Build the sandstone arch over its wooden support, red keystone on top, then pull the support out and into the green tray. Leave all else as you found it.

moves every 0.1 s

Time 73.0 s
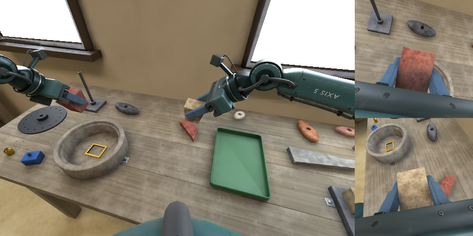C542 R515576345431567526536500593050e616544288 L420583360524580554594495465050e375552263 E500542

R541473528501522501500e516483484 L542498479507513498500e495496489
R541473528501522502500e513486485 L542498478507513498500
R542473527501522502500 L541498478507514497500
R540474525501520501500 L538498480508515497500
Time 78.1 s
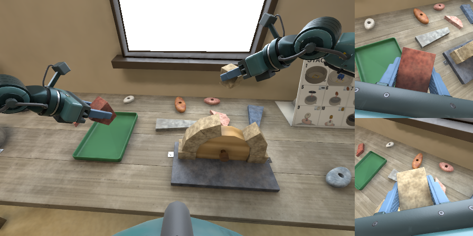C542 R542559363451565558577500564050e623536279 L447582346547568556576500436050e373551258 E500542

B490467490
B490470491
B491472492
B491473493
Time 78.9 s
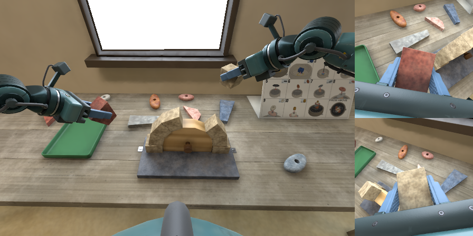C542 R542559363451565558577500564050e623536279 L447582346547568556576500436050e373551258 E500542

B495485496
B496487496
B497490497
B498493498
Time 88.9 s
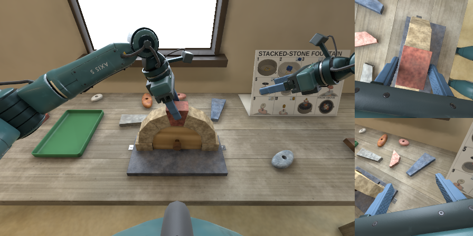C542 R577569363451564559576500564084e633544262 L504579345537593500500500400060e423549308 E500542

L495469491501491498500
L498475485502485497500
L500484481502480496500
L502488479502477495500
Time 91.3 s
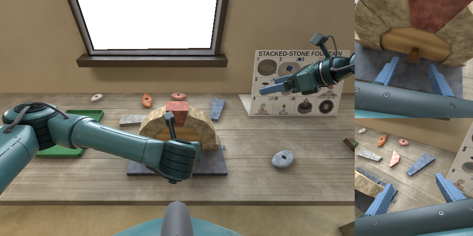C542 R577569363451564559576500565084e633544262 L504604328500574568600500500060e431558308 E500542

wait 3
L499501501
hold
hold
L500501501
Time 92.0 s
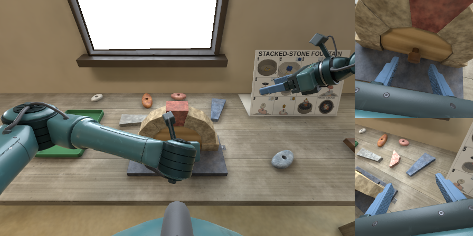C542 R577569363451564559576500564084e633544262 L504604328500574568600500500060e431558308 E500542

L501506504e500494502
L501513509e501490503
L500519514e501496501
L500523516e500507498
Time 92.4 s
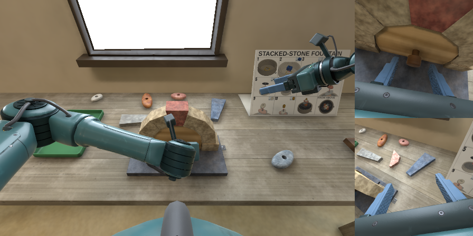C542 R577569363451564559576500564084e633544262 L504611332500574568600500500060e431556309 E500542

L500523516e500509498
L501520514e501506499
L501513510
L500508507
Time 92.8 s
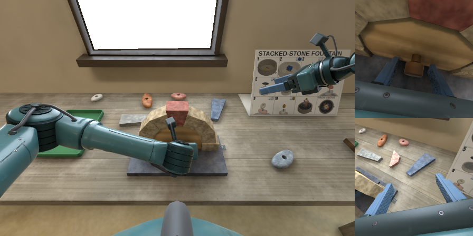C542 R577569363451564559576500564084e633544262 L504618338500574568600500500060e431559308 E500542

L500505504
L500503503
hold
L500500503
L499500503501499500460
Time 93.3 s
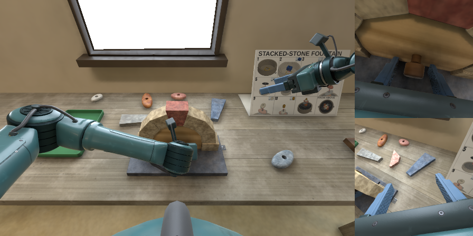C542 R577569363451564559576500564084e633544262 L504619338500574567600500499060e431560308 E500542

L499499502501499500460
L499499502501499500460
L500499502500499500460
L500500502500500500460
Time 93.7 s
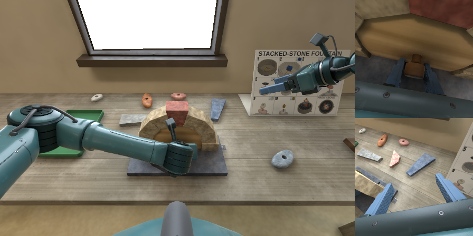C542 R577569363451564559576500564084e633544262 L504619338500574568600500500032e431560308 E500542

hold
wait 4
L501500501
L501500499
L501500496
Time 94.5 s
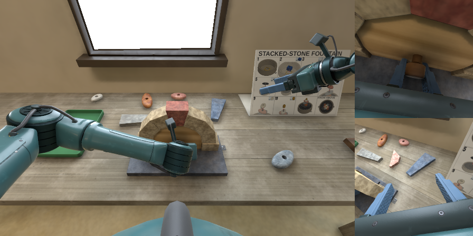C542 R577569363451564559576500564084e633544262 L504619338500574568600500500029e431560308 E500542

L501500492
L501500487
L501500484
L501500483
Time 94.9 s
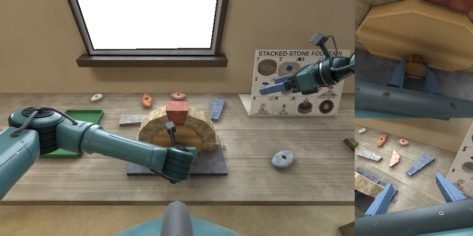C542 R577569363451564559576500565084e633544262 L504619334500574568600500500029e431561308 E500542

L500500483
L500500482
L501500482e506496502
L501500482e509488505
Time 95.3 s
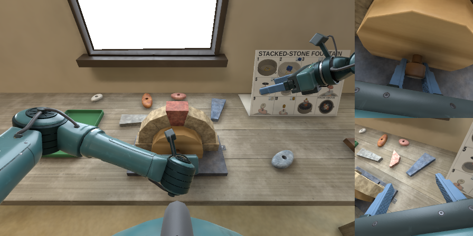C542 R577569363451564559576500564084e633544262 L504619327500574568600500500029e433561308 E500542

L500500482e510487505
L500500485e509489504
L500500489e506492503
L500500494e504497501
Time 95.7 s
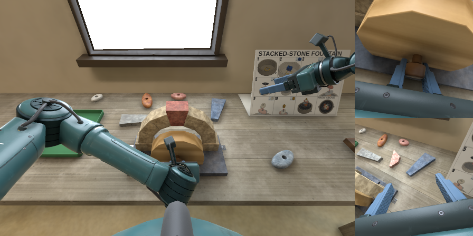C542 R577569363451564559576500564084e633544262 L504619321500574568600500500029e436556309 E500542

Le502500500
hold
hold
L500493498e503490502
L500486495e506480504
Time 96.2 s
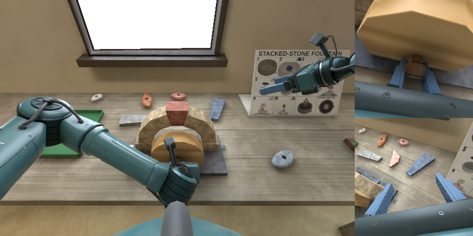C542 R577569363451564559576500564084e633544262 L504619320500574567600500500029e437555310 E500542

L500475494501499499500e505477504
R500500500 L498467492e503470504
L494460492501497500500e502465503
Re500500500 L490455493501494500500e501459501
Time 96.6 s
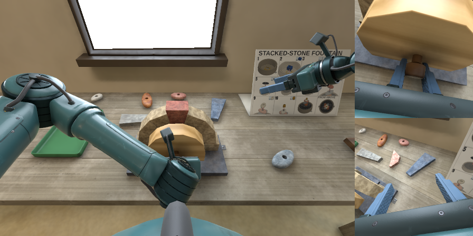C542 R577569363451564559576500564084e633544262 L503606317499574567600499502029e438542311 E500542

L486451494501492500500e498454498
L483449495501491500500e497444493
L482448495501491500500e495439487
L483447495501490500500e492439482
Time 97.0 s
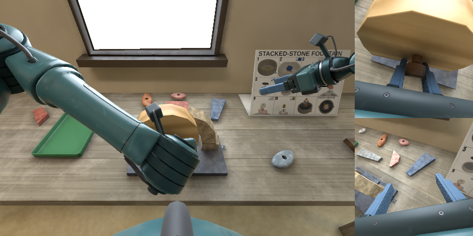C542 R577569363451564559576500565084e633544262 L496585315491574567599499514029e436521309 E500542

L483447494500490501500e490444478
L481448495501490501500e486447473
L478454499501490500500e480460474
L473462504501489500500e474477479
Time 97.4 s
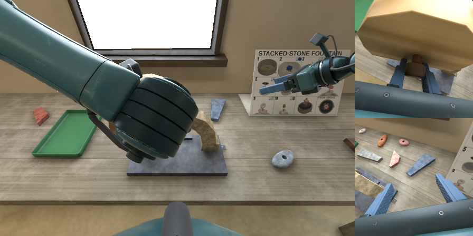C542 R577569363450564559576500565084e633544262 L488565314481574565596500528029e430500299 E500542

L465475512501488500500e469485480
L458486519501487500500e466488478
L454493523501487500500e464498481
L452497524501487500500e465507485
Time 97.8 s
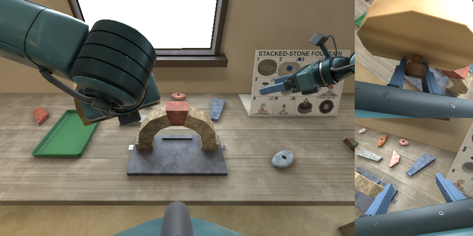C542 R577569363450564559576500565084e633544262 L471558321470574560589499545029e415496290 E500542

L451499525501486501500
L451498525501486501500
L451498525500486501500
L451498525501487500500
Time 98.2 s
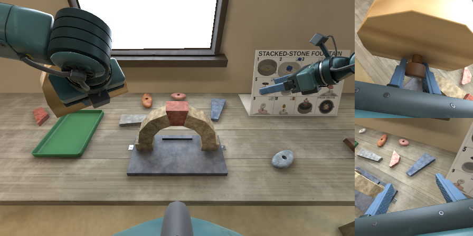C542 R577569363451564559576500565084e633544262 L450558331459574552578500562029e401502285 E500542

L452498525501487501500e480510488
L452498525501486501500e484508490
L453498525501486501500e487508492
L453498525501487501500e489509494
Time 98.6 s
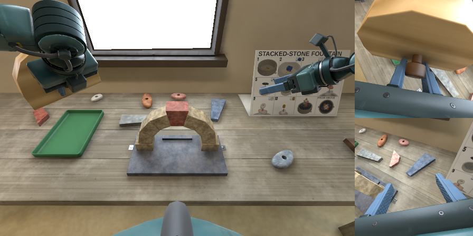C542 R577569363451564559576500564084e633544262 L430558342449574543564500577029e393507280 E500542

L453498525501487501500e492508496
L454500524501487501500
L458506523501488501500
L466515521501489501500
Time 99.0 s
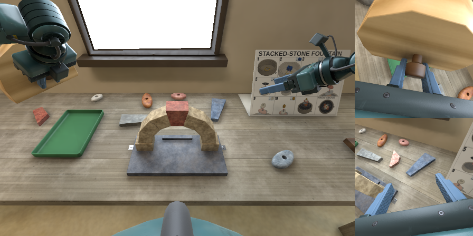C542 R577569363451564559576500564084e633544262 L410559352442574533549500587029e391511280 E500542

L475528518501491501500
L483539516501493501500
L488546514501494501500
L490549513501495501500
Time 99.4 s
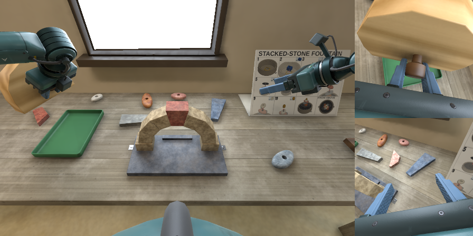C542 R577569363451564559576500564084e633544262 L401575359438574525538500593029e392518285 E500542

L491550513501495501500
L492549513501495501500
L492548513501495501500
L492545512501496501500
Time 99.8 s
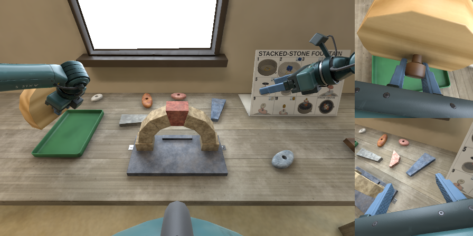C542 R577569363451564559576500564084e633544262 L397597364436574521530500595029e396528292 E500542

L494537510501496500500
L497526507501497500500
L500512504
L500503501
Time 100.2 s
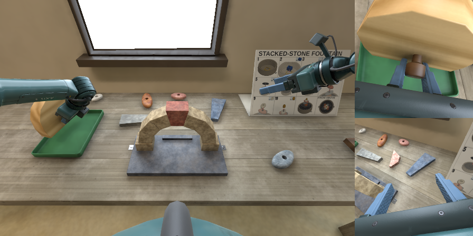C542 R577569363451564559576500564084e633544262 L394609367435574518526499597029e399535296 E500542

hold
L501499500500500501500
hold
L501500500
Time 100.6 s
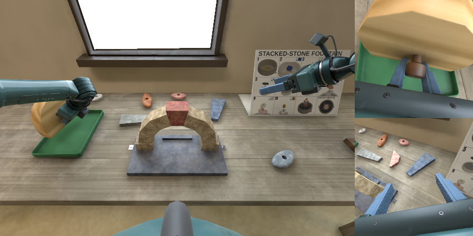C542 R577569363451564559576500564084e633544262 L395609367435574518526499597029e400535296 E500542

L500504500500500502500e503501502
L501511499e505504504
L501518498501500502500e505507504
L501523498501500502500
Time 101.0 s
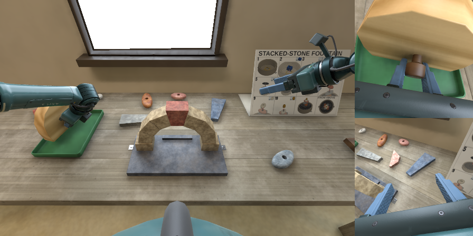C542 R577569363451564559576500564084e633544262 L395615366434573518526500597029e401537297 E500542

L501522498
Re500500499 L501518499501501502500e501517501
L500512499
L500509499500500501500
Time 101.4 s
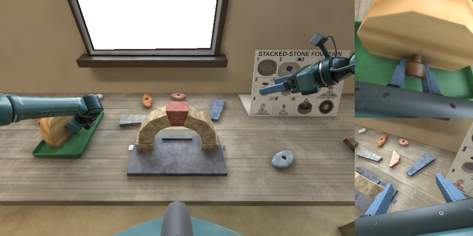C542 R577569363451564559576500564084e633545262 L395623366433572519527499596029e402543298 E500542

L501505500
L501504500
hold
hold
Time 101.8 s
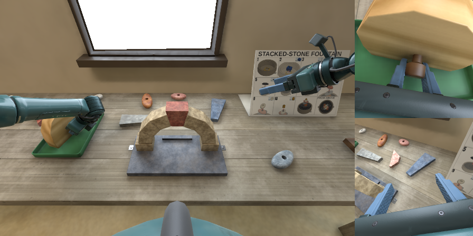C542 R577569363451564559576500564084e633545262 L395624366432571519527500596029e403544299 E500542

hold
L500499500500500501500
hold
hold
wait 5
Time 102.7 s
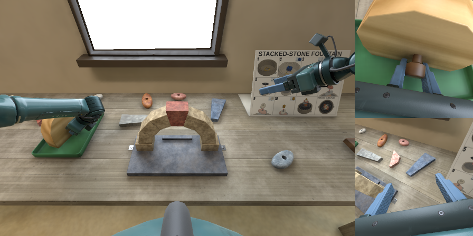C542 R577569363451564559576500564084e633545262 L395624366432571519527500596029e403544299 E500542

L500500500500500500515
hold
hold
hold
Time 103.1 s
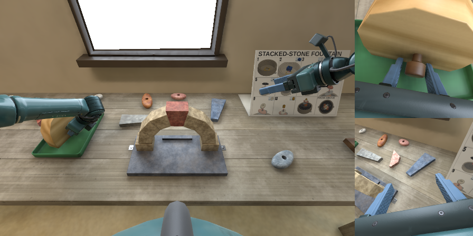C542 R577569363451564559576500564084e633545262 L395624366432571519527499596044e403544299 E500542

L501500499500500500540
L505497498500500499500
L509492497
L515484495
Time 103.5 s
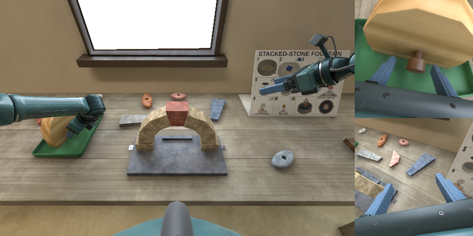C542 R577569363451564559576500564084e633545262 L398622365433572519527499596075e403543298 E500542

L519477494
L521470494
L522465494
L522462494
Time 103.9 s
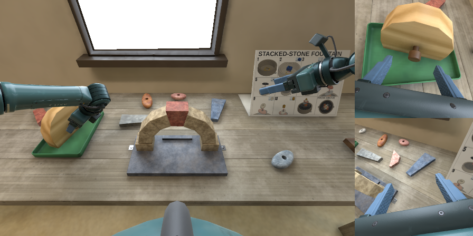C542 R577569363451564559576500564084e633545262 L407608362433572519527499596084e402537298 E500542

L520461494
L516468495
L511478497
L506490498
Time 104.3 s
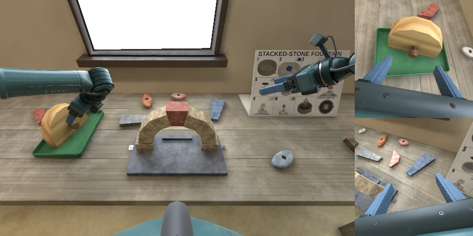C542 R577569363451564559576500564084e633545262 L413596361433572519527499596084e402531298 E500542

hold
hold
L499500501
Le502497501
L500500500
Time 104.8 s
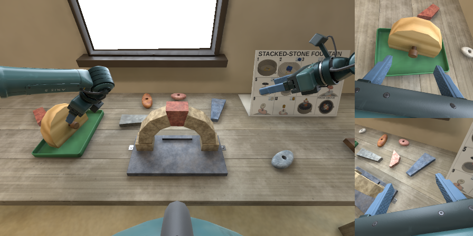C542 R577569363451564559576500564084e633545262 L413596361433571519527499596084e403530298 E500542

hold
hold
hold
hold
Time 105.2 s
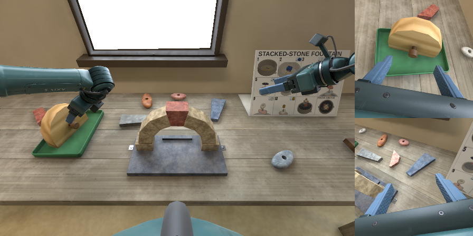C542 R577569363451564559576500564084e633545262 L413596361433571519527499596084e403530298 E500542

hold
hold
hold
hold
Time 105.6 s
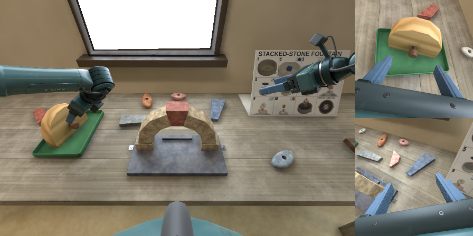C542 R577569363451564559576500564084e633545262 L413596361433571519527499596084e403530298 E500542

done
